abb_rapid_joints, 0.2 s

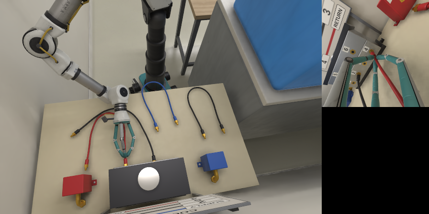R joints 28 63 -88 93 -51 -63 -42, 575 -422 906, 93 -27 -25, -24 7 -97, 7, tips 0 -11 201, 9 6 201, -7 5 200. Torso joints 506. Base. Camera 731 -354 1716, -35 21 -91, 42 90 5
MoveAbsJ [28.4,63.2,-88.5,92.9,-50.8,-63.0,-42.3], vmax, fine, tool0;
g_MoveTo 7.0;
Set_thumb [0.0,-10.6,200.9];
Set_index [8.6,5.8,200.6];
Set_middle [-7.4,4.6,199.9];
Set_torso [506.2];
Set_base [0.0,0.0,0.0];

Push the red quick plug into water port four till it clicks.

MoveAbsJ [29.1,63.2,-88.1,92.6,-50.5,-62.4,-42.8], vmax, fine, tool0;
g_MoveTo 0.0;
Set_thumb [0.0,-7.9,199.6];
Set_index [6.3,4.0,199.4];
Set_middle [-2.8,1.9,199.7];
Set_base [0.2,0.0,0.0];
